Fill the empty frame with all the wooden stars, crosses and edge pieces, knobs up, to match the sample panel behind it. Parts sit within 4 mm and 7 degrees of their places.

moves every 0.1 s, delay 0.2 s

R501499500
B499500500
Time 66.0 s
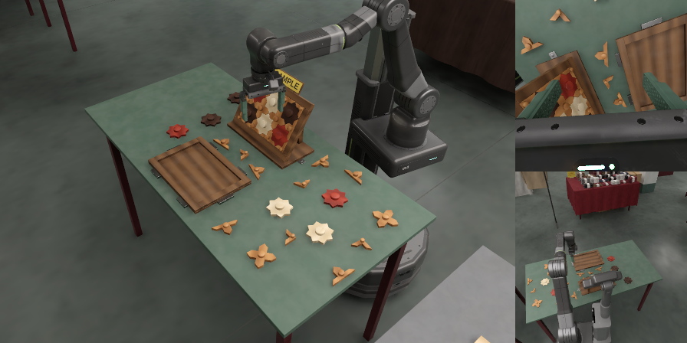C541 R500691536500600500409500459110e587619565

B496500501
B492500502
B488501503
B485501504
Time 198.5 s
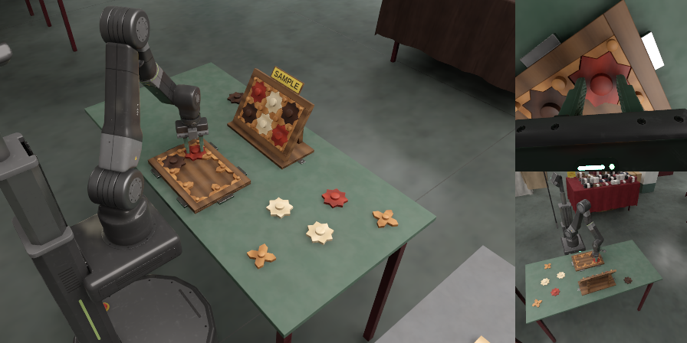C541 R437750568500600500598500520040e410615526

R504481536502502501500
R506488547503503501500
R508494550503503500500
R510497550503503500500
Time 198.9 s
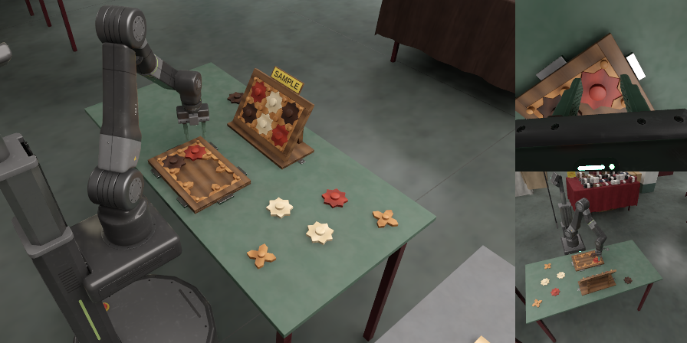C541 R439743582499600503599500517050e409616526

R512499550504503501500
R514500550504503501500
R515500549504503500500
R516499548504504500500
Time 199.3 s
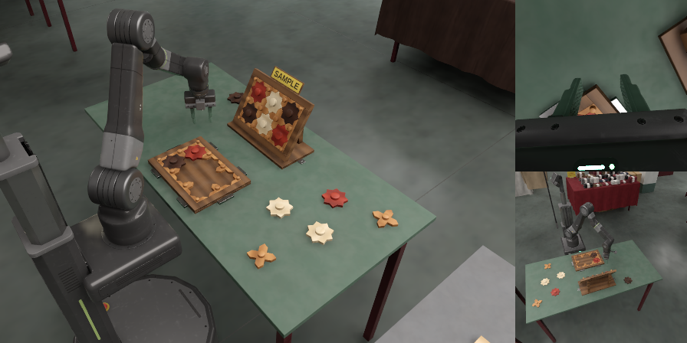C541 R444743605499600507599500513050e412623538

R518498548504504500500
R520499547504503500500
R522499546505503500500
R523499545505503500500
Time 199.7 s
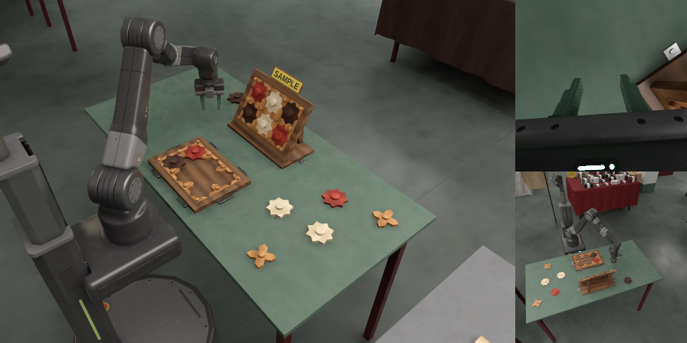C541 R452743629499599513600500507050e416634549

R524499545504503500500
R526500544504504500500
R528501543504504500500
R527503539504503500500
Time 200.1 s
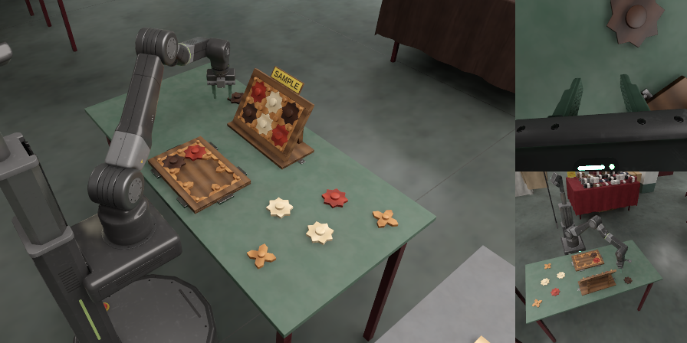C541 R461743647499598518600500502050e422649560

R524506533503502500500
R516509522503501499500
R509511511502501499500
R503506503
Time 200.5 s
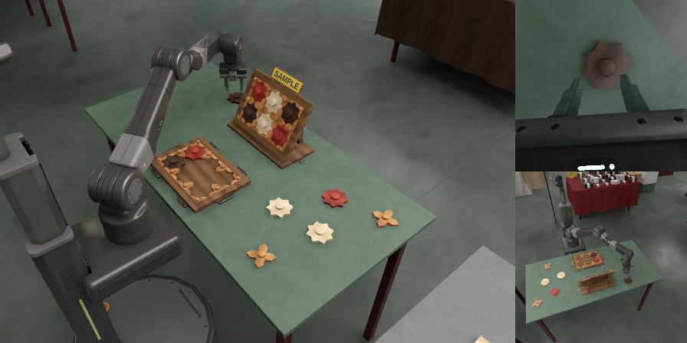C541 R471747662500598522600500499050e428667569

hold
hold
R500506499
R500513500
R500514500
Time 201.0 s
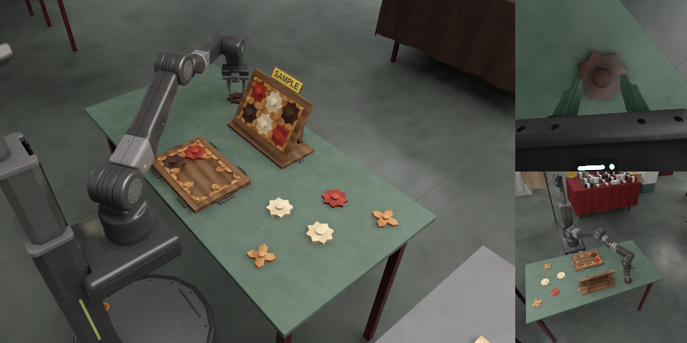C541 R472749663501597522600500498050e428670570

R500510499
R500506498
R500504498
hold
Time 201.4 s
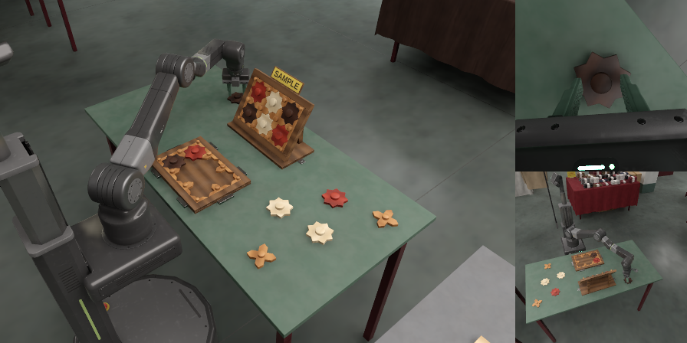C541 R472754663501598522600500498050e429672571

R500500499
R500499499500500500460
R500499499500500500460
R500499499500500500460
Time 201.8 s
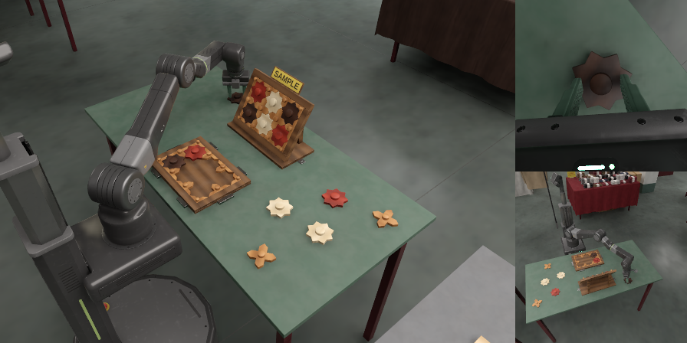C541 R472755663501598522600500498050e429673571

hold
R499499499501500500462
hold
R500498498500500500500
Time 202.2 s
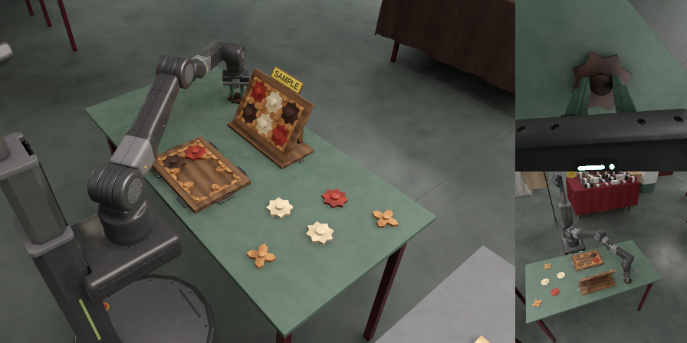C541 R472755663501598522600500498028e429673571

hold
R500499499
hold
hold
hold
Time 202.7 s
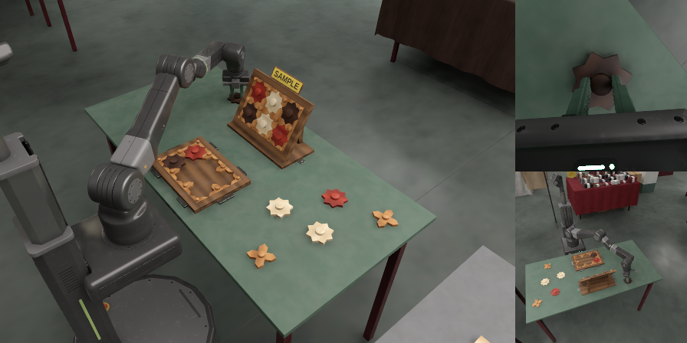C541 R472755663500597522600500498028e429673571

hold
R500486498
R498473496
R489465488500501500500
R478467478500503501500
R472477466500504502500
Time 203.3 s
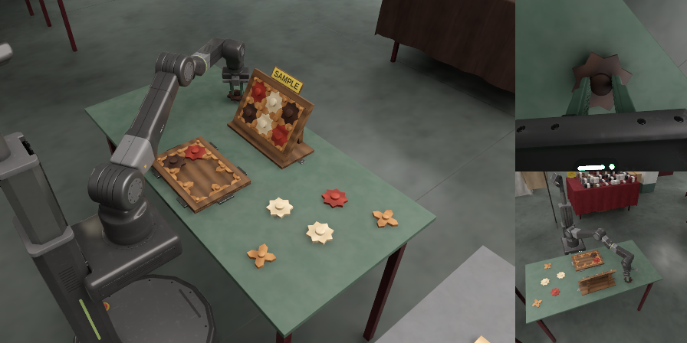C541 R470746661501597522600500498028e427665569

R471489457499504502500
R473496452499504502500
R477498449499504502500
R483499447499505502500
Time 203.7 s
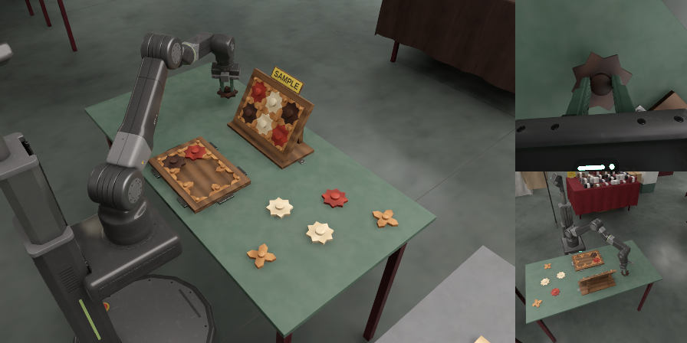C541 R459740644500597522600502491028e420643556

R487499446499504502500
R491499445500504502500
R494499445500504502500
R496499445499503502500
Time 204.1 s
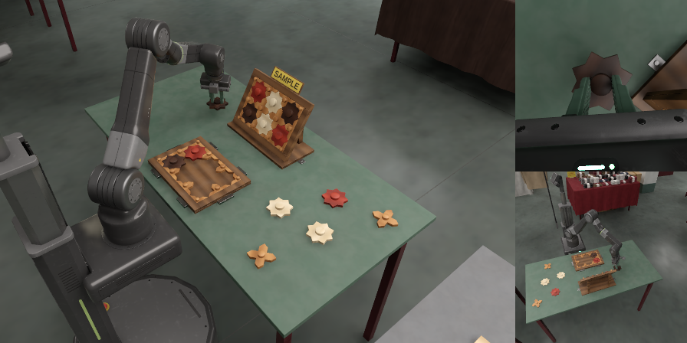C541 R453740624498598522599505486028e417628542

R498499445499503501500
R501499445500503501500
R503498445500503501500
R505499445499503501500
